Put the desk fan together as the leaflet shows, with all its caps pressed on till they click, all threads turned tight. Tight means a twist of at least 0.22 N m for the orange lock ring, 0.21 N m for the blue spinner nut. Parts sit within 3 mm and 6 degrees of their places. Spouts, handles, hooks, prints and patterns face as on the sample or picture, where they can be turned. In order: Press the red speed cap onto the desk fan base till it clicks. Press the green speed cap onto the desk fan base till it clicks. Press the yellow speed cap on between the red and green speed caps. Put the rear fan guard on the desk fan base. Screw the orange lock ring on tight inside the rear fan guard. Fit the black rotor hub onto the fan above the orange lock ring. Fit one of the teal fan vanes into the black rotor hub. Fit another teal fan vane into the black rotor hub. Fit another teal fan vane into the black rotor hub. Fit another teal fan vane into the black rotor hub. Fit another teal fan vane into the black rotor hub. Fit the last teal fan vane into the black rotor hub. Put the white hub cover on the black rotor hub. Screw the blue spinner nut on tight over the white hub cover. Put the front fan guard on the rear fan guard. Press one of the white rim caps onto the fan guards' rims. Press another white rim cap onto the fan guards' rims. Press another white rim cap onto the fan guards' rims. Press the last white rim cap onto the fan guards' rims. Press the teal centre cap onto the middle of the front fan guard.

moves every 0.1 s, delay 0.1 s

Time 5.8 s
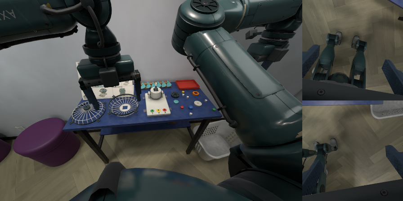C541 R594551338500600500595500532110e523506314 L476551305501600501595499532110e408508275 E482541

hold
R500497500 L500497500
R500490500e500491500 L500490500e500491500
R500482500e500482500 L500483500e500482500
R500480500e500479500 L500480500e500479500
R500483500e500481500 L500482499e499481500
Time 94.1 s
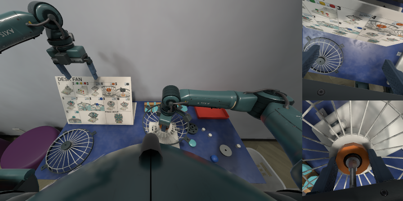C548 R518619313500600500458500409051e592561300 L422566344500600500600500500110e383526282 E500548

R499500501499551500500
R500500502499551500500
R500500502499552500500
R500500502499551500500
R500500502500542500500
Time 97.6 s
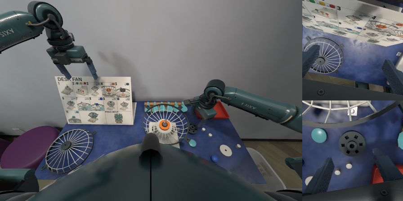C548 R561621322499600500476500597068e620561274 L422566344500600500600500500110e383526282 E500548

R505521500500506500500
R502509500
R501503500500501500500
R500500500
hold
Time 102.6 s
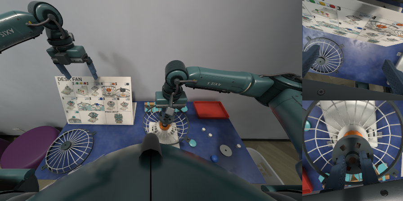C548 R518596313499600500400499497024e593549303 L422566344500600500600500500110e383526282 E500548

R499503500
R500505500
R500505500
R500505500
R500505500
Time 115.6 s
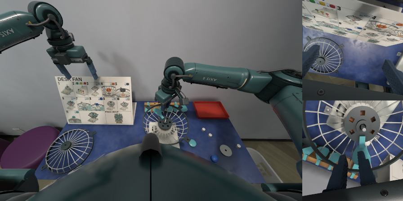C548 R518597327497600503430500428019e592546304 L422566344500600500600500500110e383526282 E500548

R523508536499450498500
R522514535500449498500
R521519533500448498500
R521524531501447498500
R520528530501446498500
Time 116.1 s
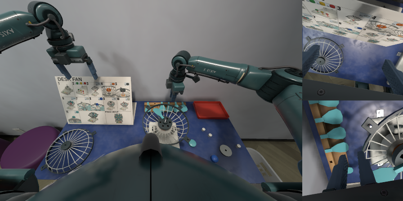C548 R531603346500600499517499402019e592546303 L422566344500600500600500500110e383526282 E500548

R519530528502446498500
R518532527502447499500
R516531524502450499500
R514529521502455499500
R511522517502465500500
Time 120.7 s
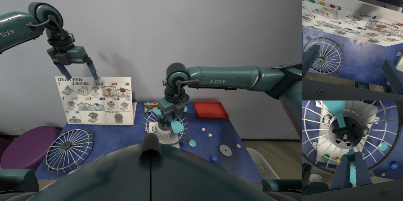C548 R522599308506600492588499548011e594543303 L422567344500600500600500500110e383526282 E500548

R500511500
hold
R500500500
hold
R500500500501500500500
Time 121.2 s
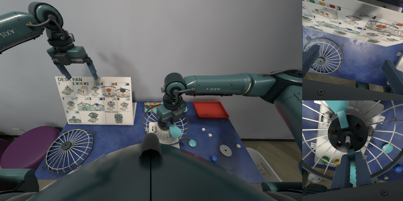C548 R522605307505599491588499548011e593546303 L422567344500600500600500500110e383526282 E500548

R499501500502500501500
R499502500503500501500
R500504500
R500505500
R500506500
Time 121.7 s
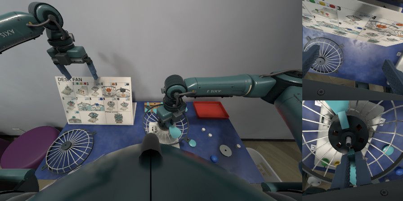C548 R521606307505600495588499548011e594546303 L422567344500600500600500500110e383526282 E500548

R500506500
R500506500
R500505500
R500505500
R500506500
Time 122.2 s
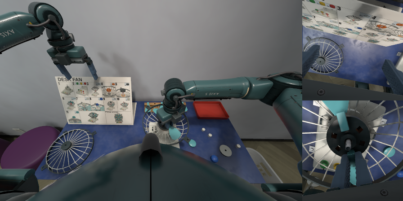C548 R521609307505600495588499548011e594548303 L422567344500600500600500500110e383526282 E500548

R500506500
hold
hold
hold
R500500500500500500510
R500500500500500500508
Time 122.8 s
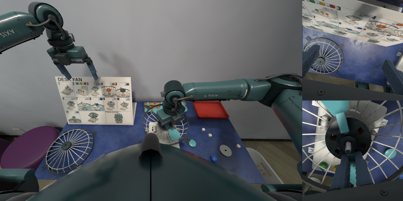C548 R521611307505600495588499548011e593549302 L422567344500600500600500500110e383526282 E500548

hold
hold
hold
hold
R500495500
R500485500e500488502
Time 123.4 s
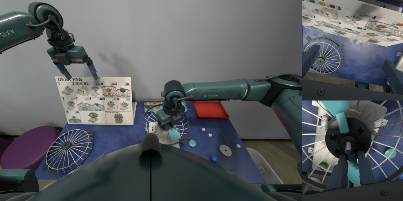C548 R521611307505600495588499548019e593549302 L422567344500600500600500500110e383526282 E500548

R500475504500501500500
R500468514500503500500
R499470529501505501500
R498481545502509501500
R498493556502511501500
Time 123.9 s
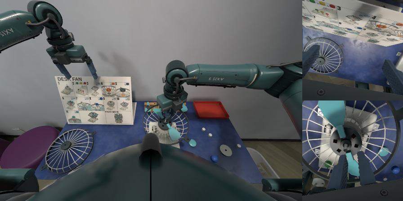C548 R521596316503600495590499543019e593540303 L422566344500600500600500500110e383526282 E500548

R499504560502512501500
R499515558502512501500
R499526555502513501500
R499535551502513500500
R499542545502512500500
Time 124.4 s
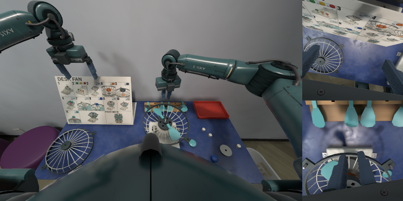C548 R520603347501600497598500520019e584543307 L422566344500600500600500500110e383526282 E500548

R498544539503511500500
R499542532503509500500
R499536524502507500500
R499526516502505500500
R499516510502503500500
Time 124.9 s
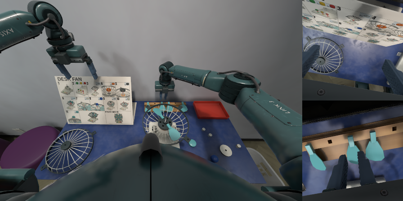C548 R520624365500600499600500502019e569553309 L422566344500600500600500500110e383526282 E500548

R500508504
hold
R500500500500500500500
hold
R500500500
R500503500499500500509
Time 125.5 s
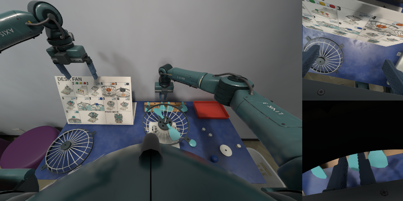C548 R520627366500600500600500501019e566555309 L422566344500600500600500500110e383526282 E500548

R500511499498500500500
R499518499498500500500
R499521499498500500500
R500520500
R500517500
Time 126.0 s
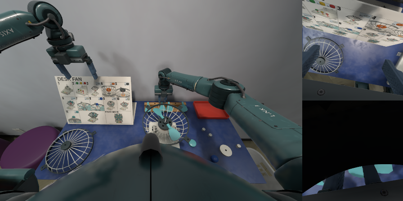C548 R520634366500600497600500501028e562559309 L422566344500600500600500500110e383526282 E500548

R500512500
hold
R500501500
hold
hold
R500500500500500500472
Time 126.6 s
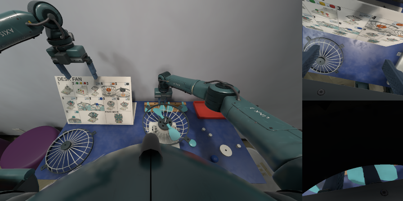C548 R520639366500600497600500501028e559561308 L422566344500600500600500500110e383526282 E500548

hold
hold
hold
hold
hold
R500496499
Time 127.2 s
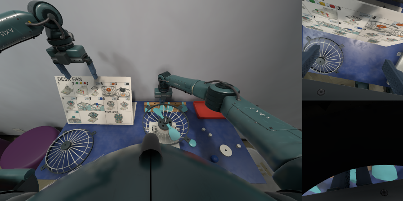C548 R520639366500600497600500501011e559561308 L422566344500600500600500500110e383526282 E500548

R500487498
R500478498
R501471497
R500463497499501500500
R500452499498503500500
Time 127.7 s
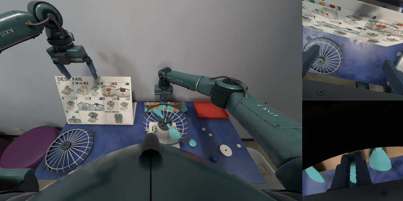C548 R520630365500600497600500501011e565557309 L422566344500600500600500500110e383526282 E500548

R499445497498504500500
R498443491498507500500
R497447481497510500500
R496456466497511500500
R495466454497512500500
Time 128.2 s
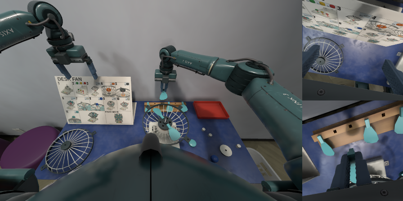C548 R519601361500600494599500489011e572543310 L422566344500600500600500500110e383526282 E500548

R494475446497513500500
R493484442497514501500
R494492440497514501500
R494500440497513501500
R495510440496513501500e516504493
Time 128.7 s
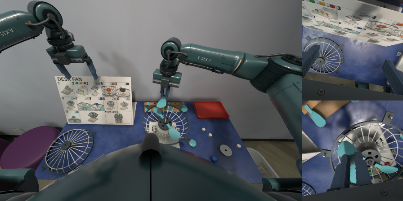C548 R516588331497600491594500465011e586539307 L422566344500600500600500500110e383526282 E500548

R496520447496512501500e512508494
R497529462497508501500e508518495
R498532477498505501500e505519496
R499526490
R500518497
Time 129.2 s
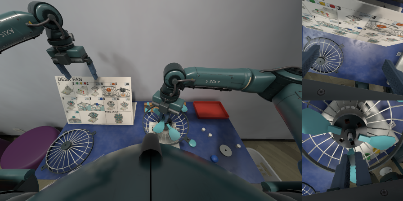C548 R514600308493599488586499449011e592545304 L422566344500600500600500500110e383526282 E500548

hold
hold
hold
R499501501500501500500
R498502501501505500500
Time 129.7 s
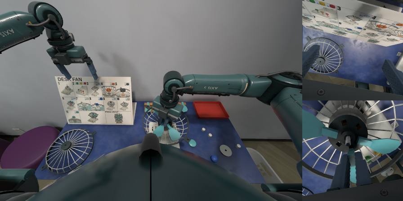C548 R514604307493599487586499448011e592548303 L422567344500600500600500500110e383526282 E500548

R498503501501507499500
R499504500501504499500
R500505500
R500506500
R500506500
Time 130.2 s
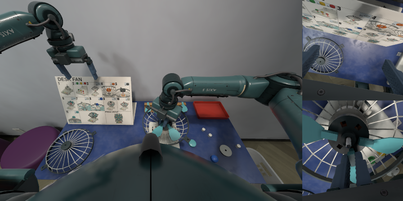C548 R513606307493599489582499443011e592548303 L422566344500600500600500500110e383526282 E500548

R500500500
hold
hold
hold
hold
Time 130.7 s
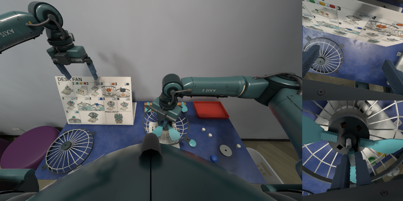C548 R513607307493599489582499443011e592549303 L422567344500600500600500500110e383526282 E500548

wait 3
R501501501500501500500
R501503501
R501505501
R501507500
R500500500
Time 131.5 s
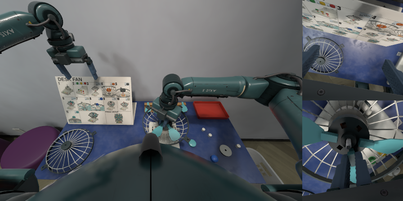C548 R513607308493599489581500442011e592549303 L422566344500600500600500500110e383526282 E500548

hold
hold
hold
hold
hold
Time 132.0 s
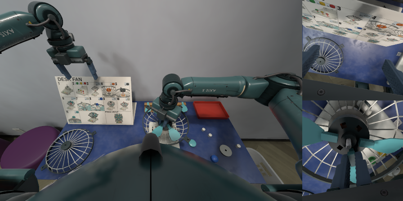C548 R513607307493599489581499442011e592549303 L422566344500600500600500500110e383526282 E500548

R501501500
R501502500
hold
R500503500
hold
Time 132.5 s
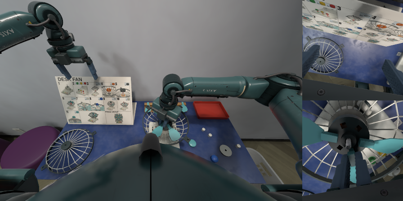C548 R514607307493599490581500442011e592549303 L422566344500600500600500500110e383526282 E500548

hold
R501503500
R500503500
R501503501
hold
R502503500
R502503499
hold
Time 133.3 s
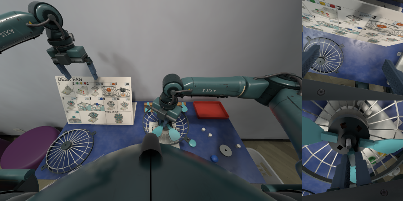C548 R514607308493599490581500442011e592549303 L422567344500600500600500500110e383526282 E500548

R501503499
R500503499
R500503498
R500503499
R499503500
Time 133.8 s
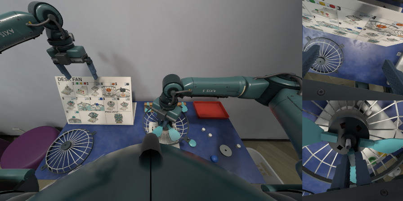C548 R513607307493599490581500442011e592549303 L422567344500600500600500500110e383526282 E500548

R498503500
R499503500
R499503501
R500503502
hold
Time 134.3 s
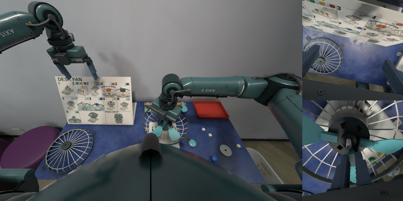C548 R513607308494599489581499442011e591549304 L422566344500600500600500500110e383526282 E500548

R501503502
R502503502
hold
R503503502
R504503501
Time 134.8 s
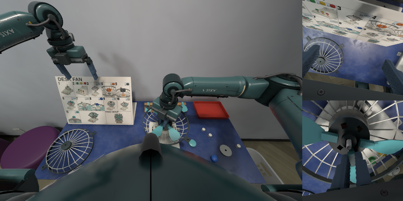C548 R514607308493599489582500442011e592549303 L422566344500600500600500500110e383526282 E500548

R503503499
R502503498
R501503497
R501503496
R499503496
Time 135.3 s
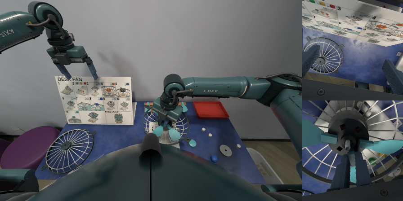C548 R514607307493599490581500442011e593549303 L422567344500600500600500500110e383526282 E500548

R498502496
R498502497
R500501501
R500502501
R500502500
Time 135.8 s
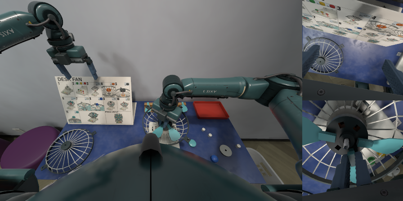C548 R514607307493599489581499442011e592549303 L422566344500600500600500500110e383526282 E500548

R500502500
R500503500
R500503499
R500503499
R500503499
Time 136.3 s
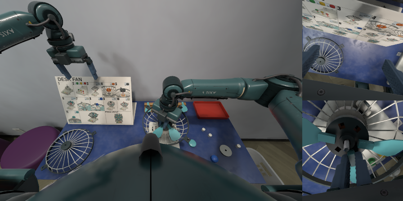C548 R514609307493599490581500442011e592550303 L422566344500600500600500500110e383526282 E500548

R499503499500500500500
R499503499
R500502500
R500502500500500500500
hold
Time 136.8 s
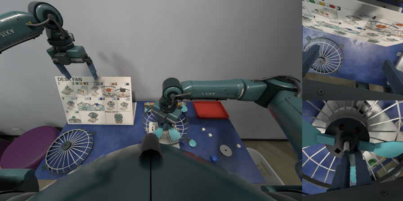C548 R514610307493599490581500442011e592551303 L422566344500600500600500500110e383526282 E500548

R499502500
R499502500
R500503499
R500503499
R500504500500500500500
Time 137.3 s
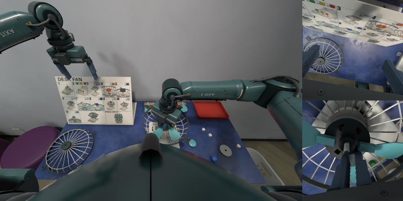C548 R514611307494599491581500442011e592551303 L422566344500600500600500500110e383526282 E500548

hold
R500504500500500499500
R500503500
hold
hold
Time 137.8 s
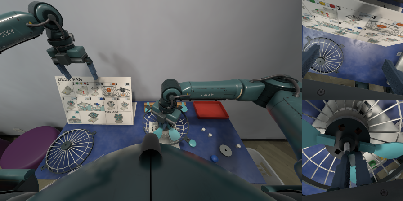C548 R514611307495599491582499442011e591551303 L422567344500600500600500500110e383526282 E500548

R500500500500500500500
hold
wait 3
R500500500500500500510
R500500500500500500508
hold
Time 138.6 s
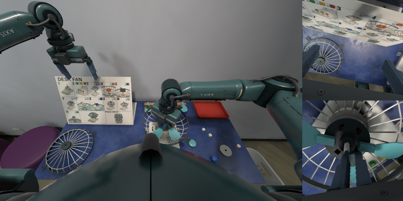C548 R514611307495599491582499442015e591551303 L422566344500600500600500500110e383526282 E500548

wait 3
R500499500
R500489500
R501477502
R504471511501498500500
R508470521501495499500
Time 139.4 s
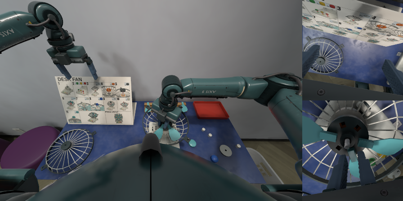C548 R514606307495599491581499442019e592548303 L422566344500600500600500500110e383526282 E500548

R513479537501491499500
R516491551502488499500
R518503557503486499500
R518512558503485499500
R517522555502485499500
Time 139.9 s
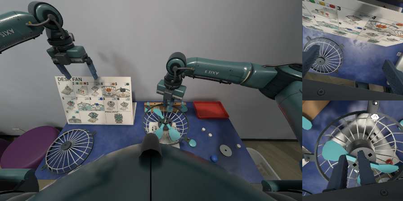C548 R521597329497600494591500458019e592543304 L422566344500600500600500500110e383526282 E500548

R516530552503485499500
R514537548503484500500
R512541544503484500500
R510542536503486499500
R507538528503488499500
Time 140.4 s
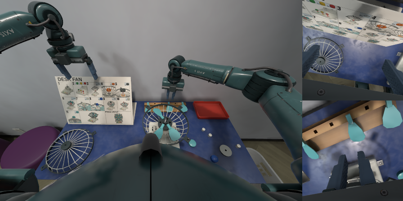C548 R529613357499600497599500486019e584549307 L422566344500600500600500500110e383526282 E500548

R505529520502491500500
R503520513502494500500
R501511507
R500504502
hold
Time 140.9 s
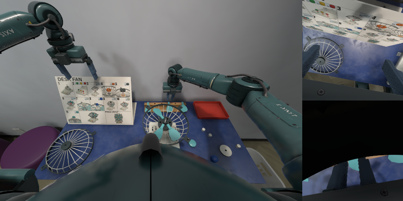C548 R532627367500600500600500500019e576555308 L422566344500600500600500500110e383526282 E500548

hold
R500508500499500500509
R500517499
R500521498499499500500
R499520499
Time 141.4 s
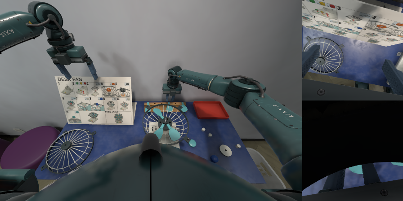C548 R532631366500600499600500500028e574557308 L422567344500600500600500500110e383526282 E500548

R499518500
R500513501
R500507500
hold
hold
